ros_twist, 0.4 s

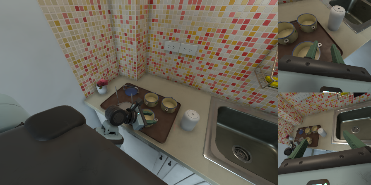R 362 -269 1271, 73 36 -58, 28 -93 -24, 110. L 439 149 937, 67 -51 -54, -65 -76 -9, 40. Base. Head 32 42. Camera 146 44 1391, 63 40 -67, 53 -85 0

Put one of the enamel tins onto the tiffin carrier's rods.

right_twist: {linear: {x: 0.000, y: 0.000, z: 0.000}, angular: {x: 0.00, y: 0.00, z: 0.00}}
right_gripper: {position: 0.110}
left_twist: {linear: {x: -0.001, y: 0.042, z: -0.049}, angular: {x: 0.03, y: 0.37, z: 0.45}}
left_gripper: {position: 0.040}
cmd_vel: {linear: {x: 0.000, y: 0.000}, angular: {z: 0.000}}
head: {pan: 0.00, tilt: 0.00}
